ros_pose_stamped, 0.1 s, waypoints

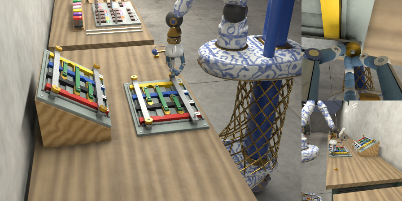R 370 109 55, -2 2 -100, -39 -92 -1, 13, tips 0 -19 145, -6 11 136, -12 1 144. Base. Camera 741 1559 784, -15 -85 -51, -98 18 0
pose: {position: {x: 0.3696, y: 0.1092, z: 0.0552}, orientation: {x: -0.980, y: 0.200, z: 0.011, w: 0.007}}
gripper: {position: 0.0131}
thumb: {thumb_x: 0.0000, thumb_y: -0.0189, thumb_z: 0.1453}
index: {index_x: -0.0064, index_y: 0.0109, index_z: 0.1363}
middle: {middle_x: -0.0121, middle_y: 0.0008, middle_z: 0.1436}
base: {forward: 0.0000, left: 0.0000, turn_left: 0.000}

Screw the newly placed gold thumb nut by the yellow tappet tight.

pose: {position: {x: 0.3745, y: 0.1075, z: 0.0546}, orientation: {x: -0.985, y: 0.170, z: 0.005, w: 0.006}}
gripper: {position: 0.0003}
thumb: {thumb_x: 0.0000, thumb_y: -0.0143, thumb_z: 0.1434}
index: {index_x: -0.0084, index_y: 0.0080, index_z: 0.1345}
middle: {middle_x: -0.0075, middle_y: -0.0001, middle_z: 0.1414}
base: {forward: 0.0000, left: 0.0003, turn_left: 0.000}
